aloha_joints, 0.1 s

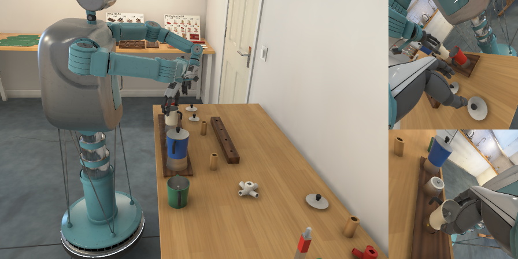R joints 85 -9 -99 65 98 -113 -156, 389 -3 929, 0 0 -100, -61 -79 0, 61, tips 16 12 125, 21 90 128, 4 85 126. L joints 94 41 -109 66 136 -76 -103, 495 248 938, 0 0 -100, 43 90 0, 70, tips 16 -4 124, 21 -90 125, 4 -89 125. Torso joints 340. Base. Camera 281 -1303 1532, 15 87 -48, 99 -14 5
[1.638, 0.713, -1.908, 1.150, 2.373, -1.322, -1.802, 0.73, 0.016, -0.004, 0.124, 0.021, -0.090, 0.125, 0.004, -0.089, 0.125, 1.484, -0.152, -1.726, 1.137, 1.710, -1.978, -2.716, 0.63, 0.016, 0.012, 0.125, 0.021, 0.090, 0.128, 0.004, 0.085, 0.126, 0.340, 0.000, 0.000, 0.000]

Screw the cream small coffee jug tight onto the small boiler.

[1.638, 0.712, -1.908, 1.150, 2.373, -1.322, -1.802, 0.73, 0.016, -0.004, 0.124, 0.021, -0.090, 0.125, 0.004, -0.090, 0.125, 1.477, -0.145, -1.717, 1.130, 1.720, -1.974, -2.685, 0.48, 0.017, 0.036, 0.120, 0.021, 0.083, 0.129, 0.004, 0.070, 0.123, 0.340, 0.000, 0.000, 0.000]
